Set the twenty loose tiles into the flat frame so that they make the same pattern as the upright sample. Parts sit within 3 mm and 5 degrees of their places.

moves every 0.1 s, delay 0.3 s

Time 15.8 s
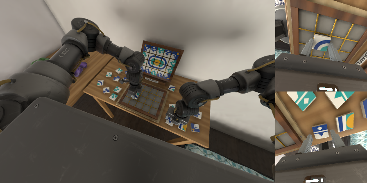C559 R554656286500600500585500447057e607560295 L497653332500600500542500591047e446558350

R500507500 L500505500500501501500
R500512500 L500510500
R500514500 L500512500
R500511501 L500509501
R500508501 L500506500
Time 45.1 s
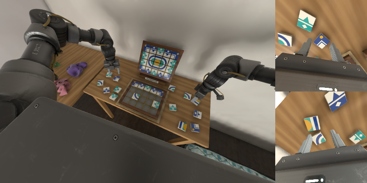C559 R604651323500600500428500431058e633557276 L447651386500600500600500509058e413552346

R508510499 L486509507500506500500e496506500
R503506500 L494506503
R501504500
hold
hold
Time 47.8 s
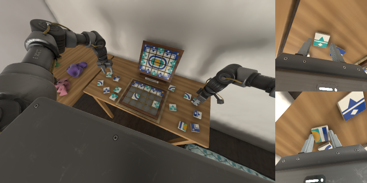C559 R610660322500600500426500433047e634563274 L436656392500600499600500493058e409557345

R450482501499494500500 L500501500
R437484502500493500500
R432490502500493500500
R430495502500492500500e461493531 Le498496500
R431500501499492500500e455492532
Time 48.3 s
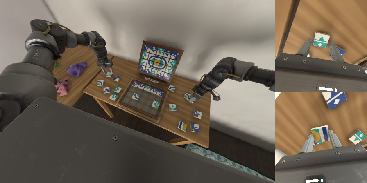C559 R593651323500600500431500428047e628558281 L436656392500600499600500493058e410557345

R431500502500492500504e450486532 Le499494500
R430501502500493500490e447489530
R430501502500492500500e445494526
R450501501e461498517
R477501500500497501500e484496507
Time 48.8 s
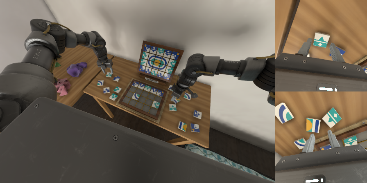C559 R558649325501600500441500420041e605555297 L436656392500600499600499493058e410557345

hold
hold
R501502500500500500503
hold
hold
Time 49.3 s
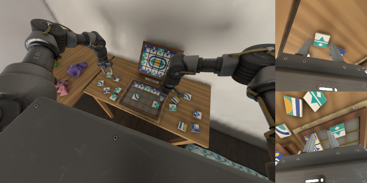C559 R545650325500600500445500417038e594557302 L436656392500600499600500493058e410557346

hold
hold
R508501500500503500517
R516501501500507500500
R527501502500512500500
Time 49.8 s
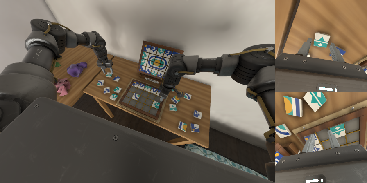C559 R545650325500600500445500416041e594557302 L436656392500600499600499493058e410557346

R535501502500515500500
R542505502500517500500
R544509502501518500500
R539512502501517500500
R532513502500514500500
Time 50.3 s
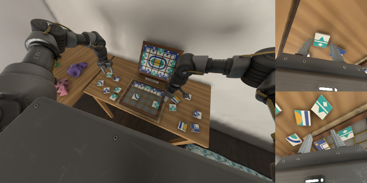C559 R559650326500600500429500429058e605557297 L436656392501600499600499493058e410557346

R521511501500509500500
R512509501500505500500e506498497
hold
R501503500
R500501500
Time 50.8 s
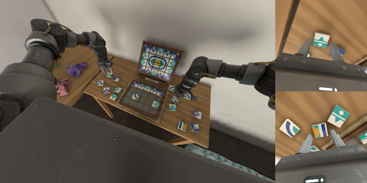C559 R573655326500600500416500446058e614561291 L436656392500600499600500493058e410557345

hold
hold
R500507500
R499512500
R499514500
R500512500
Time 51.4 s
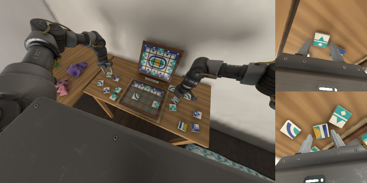C559 R573655326500600500416500446058e614561292 L436656392500600499600499493058e410557345

R500509500
R500506500
R500503500
hold
R500501500500500500483
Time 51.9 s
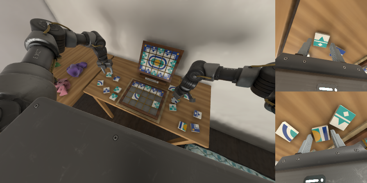C559 R573661326500600500416500446058e613564292 L436656392500600499600499493058e410557345

R500501500
hold
hold
R500500500
R499494500
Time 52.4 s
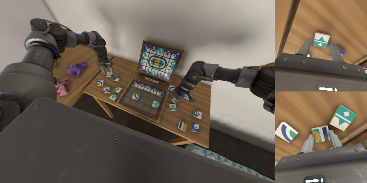C559 R573661326500600500416500446047e613564292 L436656392500600499600499493058e410557345

R496486500500499500500
R485481500500496500500
R472480500500493500500
R457482500500490500500e473483516
R446485499500487500500e464484518
